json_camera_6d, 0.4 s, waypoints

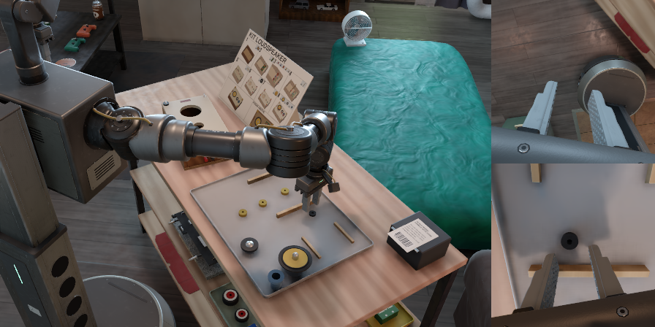R 193 119 1501, -2 77 64, -73 43 -54, 35. L -697 -363 1743, -1 77 64, 87 33 -38, 36. Base. Camera 1892, 1 -77 -64
{"right": {"position": [0.193, 0.119, 1.501], "rotation": [0.687, 0.476, -0.548, -0.726, 0.430, -0.537], "gripper": 0.035}, "left": {"position": [-0.697, -0.363, 1.743], "rotation": [0.502, -0.550, 0.668, 0.865, 0.326, -0.381], "gripper": 0.036}, "base": [0.000, 0.000, 0.000]}

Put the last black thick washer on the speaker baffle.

{"right": {"position": [0.201, 0.134, 1.506], "rotation": [0.687, 0.471, -0.553, -0.726, 0.435, -0.532], "gripper": 0.035}, "left": {"position": [-0.698, -0.363, 1.744], "rotation": [0.502, -0.549, 0.668, 0.865, 0.325, -0.382], "gripper": 0.036}, "base": [0.000, 0.000, 0.000]}
